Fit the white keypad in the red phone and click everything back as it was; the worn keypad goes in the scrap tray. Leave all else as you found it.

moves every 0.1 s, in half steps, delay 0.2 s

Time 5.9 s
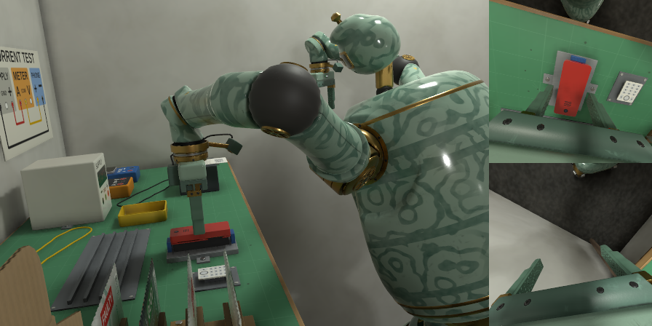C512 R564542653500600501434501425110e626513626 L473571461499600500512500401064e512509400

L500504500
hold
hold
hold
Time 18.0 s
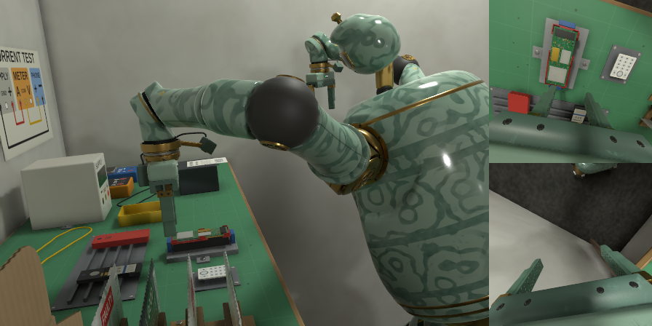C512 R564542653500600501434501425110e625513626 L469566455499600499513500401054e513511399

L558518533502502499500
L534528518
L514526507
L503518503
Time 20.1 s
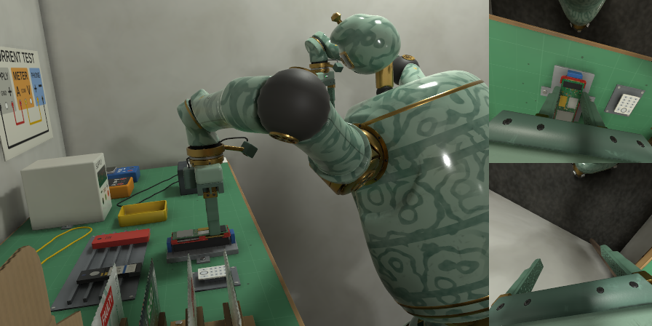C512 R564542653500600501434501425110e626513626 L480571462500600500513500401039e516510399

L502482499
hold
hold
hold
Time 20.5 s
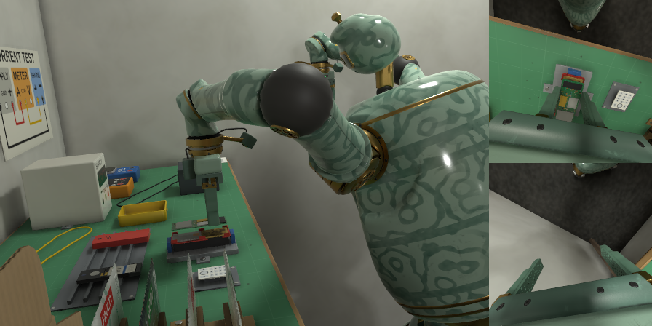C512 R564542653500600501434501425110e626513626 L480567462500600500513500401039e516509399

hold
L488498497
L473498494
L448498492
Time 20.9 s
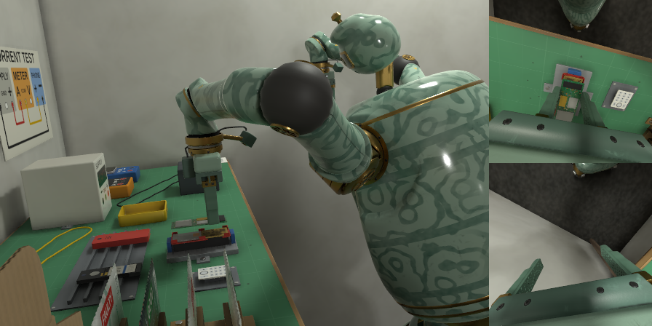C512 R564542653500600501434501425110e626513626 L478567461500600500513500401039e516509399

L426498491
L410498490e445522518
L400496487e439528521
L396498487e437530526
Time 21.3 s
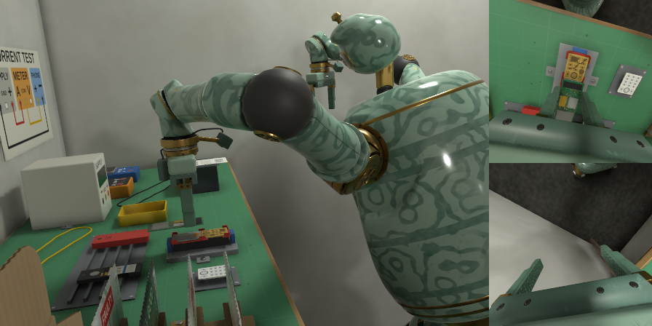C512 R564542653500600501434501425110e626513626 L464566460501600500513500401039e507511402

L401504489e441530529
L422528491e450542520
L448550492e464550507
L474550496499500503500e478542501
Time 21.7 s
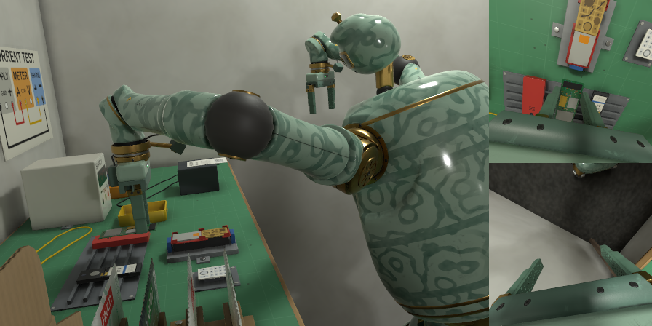C512 R564542653500600501434501425110e626513626 L443569458501600500513500401039e495519407

L491538500
L500524500
L502512499
hold
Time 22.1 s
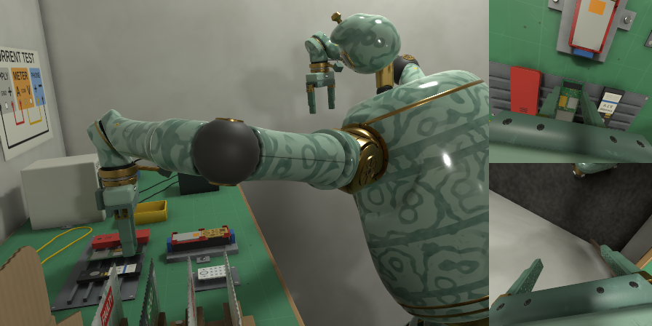C512 R564542653500600501434501425110e626513626 L440578457500600500513500401039e492525407

hold
hold
L500500500500500500515
hold
hold
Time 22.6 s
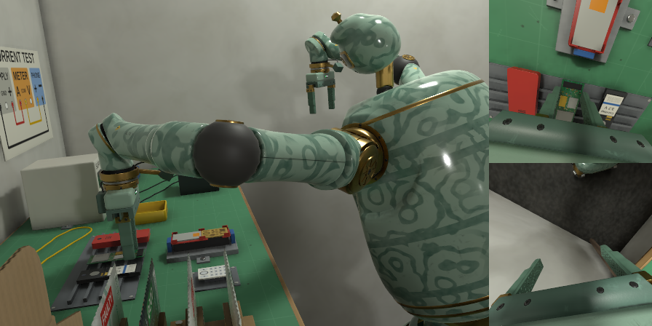C512 R564542653500600501434501425110e626513626 L440578457500600500513500401052e492525407

hold
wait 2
L502486499
L504472500
L516454502
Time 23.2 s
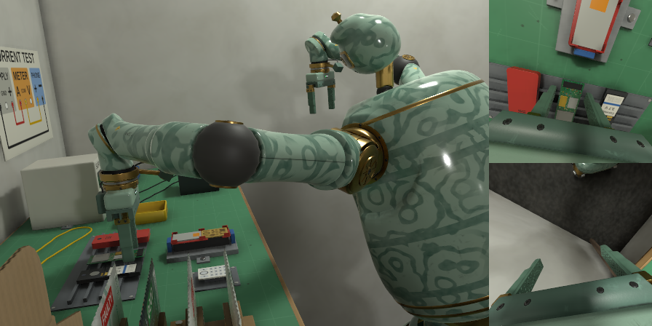C512 R564542653500600501434501425110e626513626 L440578457500600500513500401054e492525407

L532444503e523460497
L562454507e540460487
L589476509e553464476
L603490509e560468473
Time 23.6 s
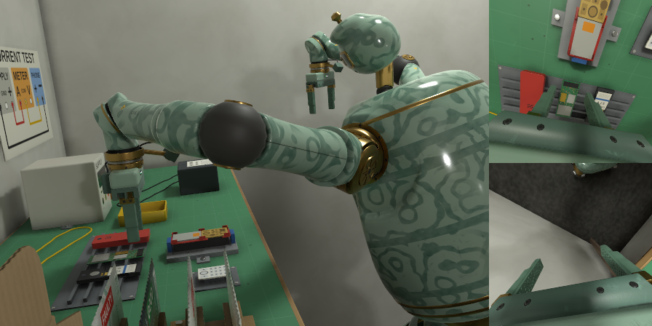C512 R564542653500600501434501425110e626513626 L450567459499600500513500401054e497517406

L605496510e560470478
L603504511501500497500e557476481
L597510512e552484484
L569520507e532498488
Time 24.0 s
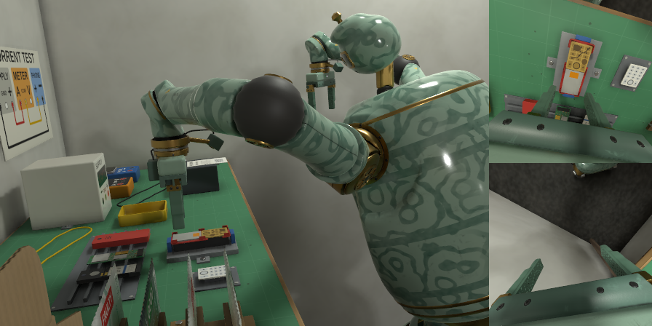C512 R564542653500600501434501425110e625513626 L469567461499600500513500401054e511511400

L537530503
L514528502
L504518500
L502510499
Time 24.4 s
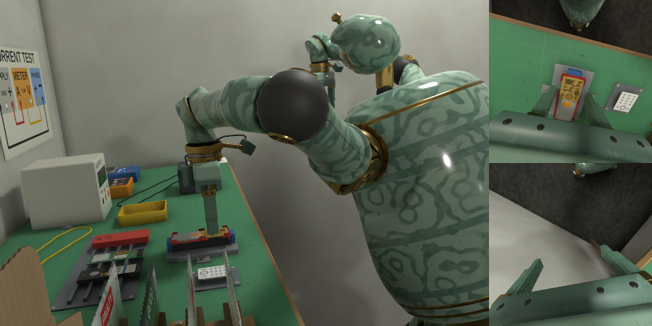C512 R564542653500600501434501425110e625513626 L479572462500600500513500401054e515511398

L502506499
hold
hold
hold
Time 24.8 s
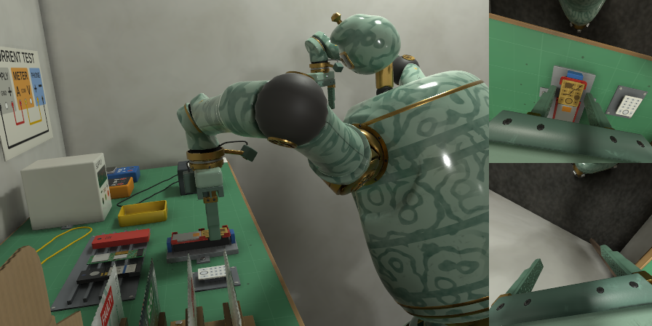C512 R564542653500600501434501425110e625513626 L480574462500600500513500401054e514512398

L500498500500500500481
hold
hold
hold
L502500499500500500496
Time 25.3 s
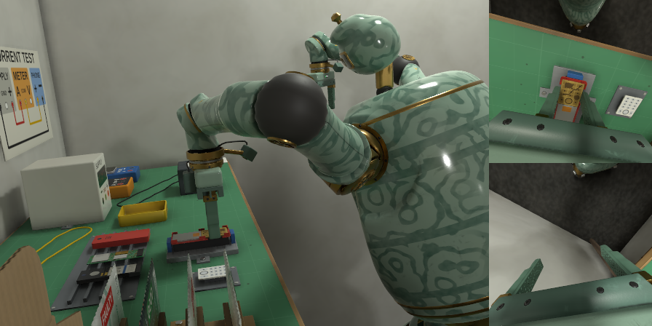C512 R564542653500600501434501425110e625513626 L480574462500600500513500401039e514512398

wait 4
L500492500
L500484500
L500474500
L499466503
L483460521e477486517
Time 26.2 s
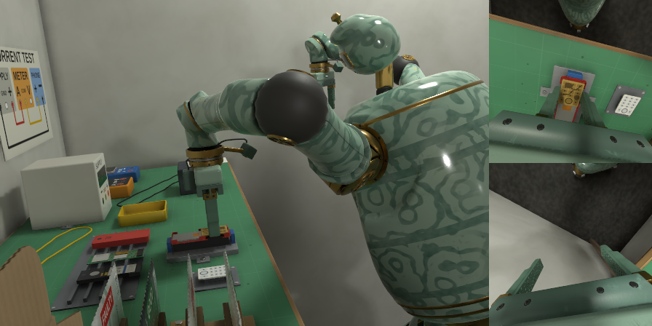C512 R564542653500600501434501425110e625513626 L479571462500600500513500401039e515510399

L463460545e445486533
L444474566e422486552
L434490578
L430498584
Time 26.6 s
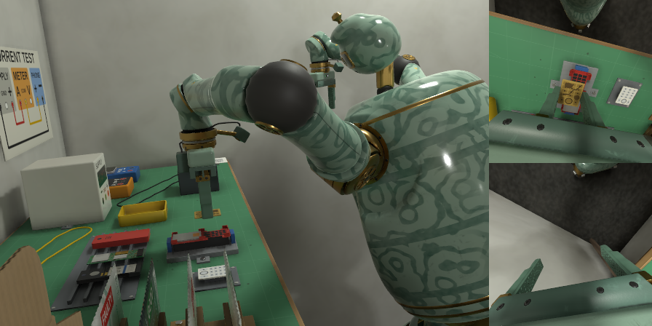C512 R564542653500600501434501425110e626513626 L472563470501600499513499401039e505506406

L430498584
L429498586
L429500586
L429500586e453490595
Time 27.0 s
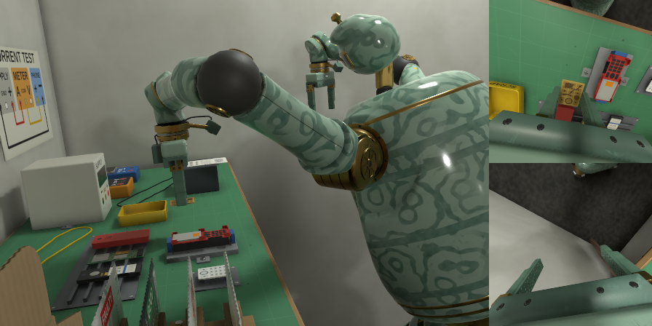C512 R564542653500600501434501425110e626513626 L459562486501600499513499401039e491499426

L429498586e448512591
L428500584e447530587
L431504581e450540586
L443516569e458546573
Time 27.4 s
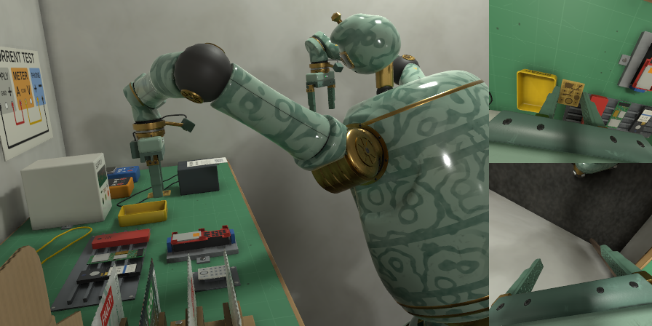C512 R564542653500600501434501425110e626513626 L443562505501600499513499401039e480501447

L457530552e468544556
L474532529e478536529
L491526509e485526507
L500516500e491518495
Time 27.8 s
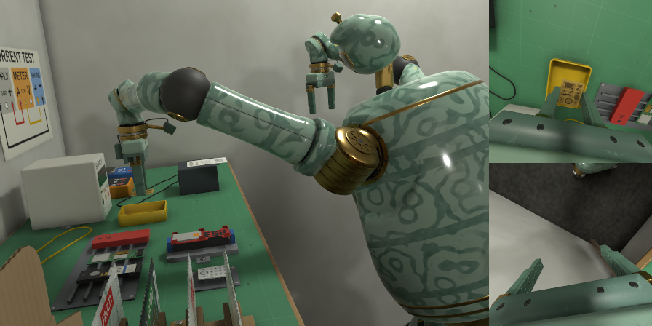C512 R564542653500600501434501425110e626513626 L432567519501600500513499401039e473510460

L499508498e493516494
L499504498e497508497
hold
hold
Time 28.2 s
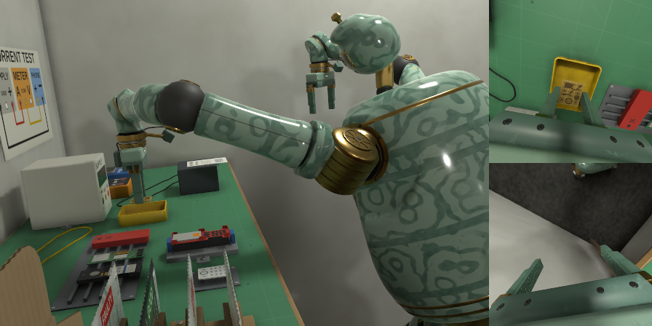C512 R564542653500600501434501425110e626513626 L431570519500600500513500401039e471513459

hold
L502508499
L504516498500502500500
L503528497
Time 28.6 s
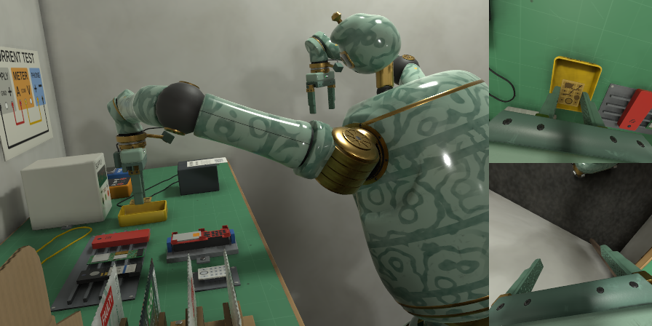C512 R564542653500600501434501425110e626513626 L432571519500600500513500401039e471513459

L502536495
L503532497
L503520497
L504512498
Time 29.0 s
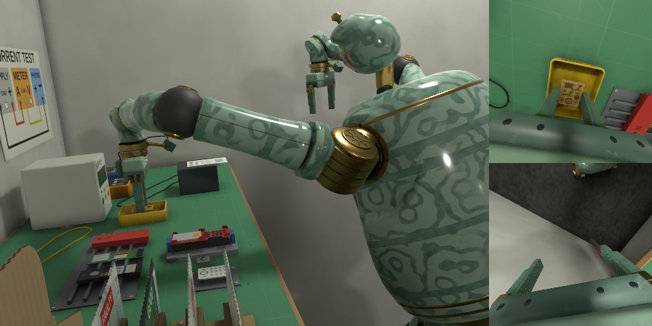C512 R564542653500600501434501425110e626513626 L432578519500600500512500401039e470515458

L502508499
hold
hold
L501498497500500500510
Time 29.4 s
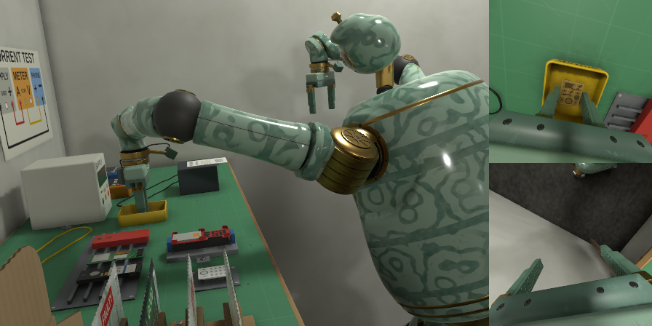C512 R564542653500600501434501425110e626513626 L432580519500600500512500401039e470516457

L501498497500500500508
hold
hold
hold
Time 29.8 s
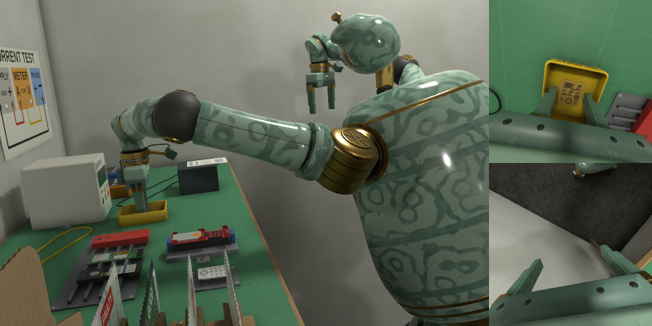C512 R564542653500600501434501425110e626513626 L432580518500600500512500401047e470516457

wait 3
Le507480510
Le514462518
Le517460519
Le519462522
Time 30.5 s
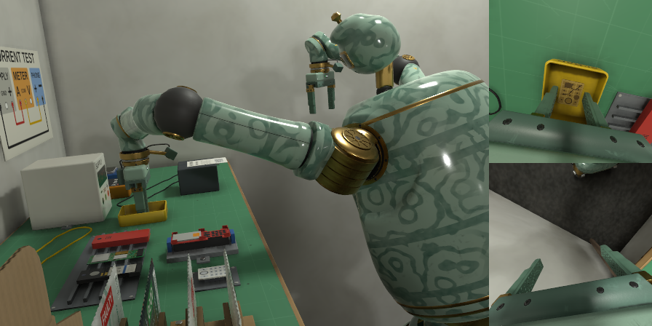C512 R564542653500600501434501425110e626513626 L432580518500600500512500401047e471512459

Le518464527
Le515472519
hold
hold
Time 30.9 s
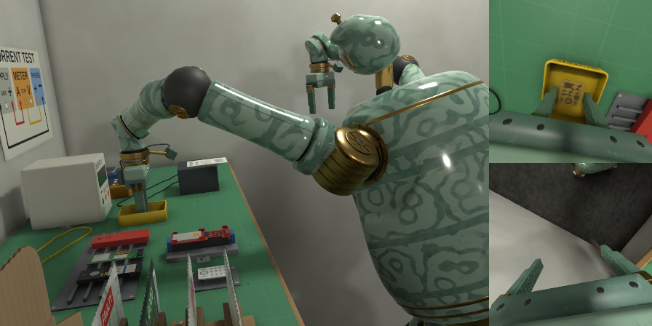C512 R564542653500600501434501425110e626513626 L432580519501600500512500401047e475505464

hold
hold
hold
hold
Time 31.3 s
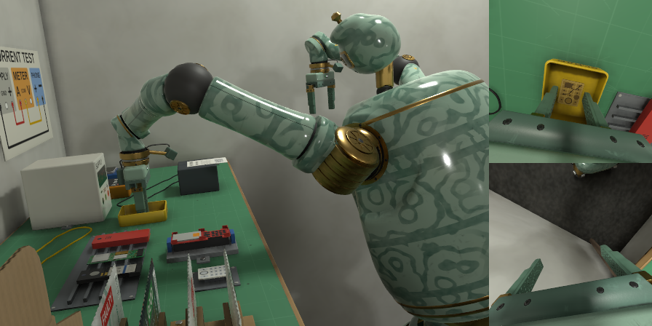C512 R564542653500600501434501425110e626513626 L432580518500600500512500401047e475505464

L500496500
L500486500e499502494
L502472499e500502489
L503448497e500500485
L505432491e500500476
L518436468e504502446
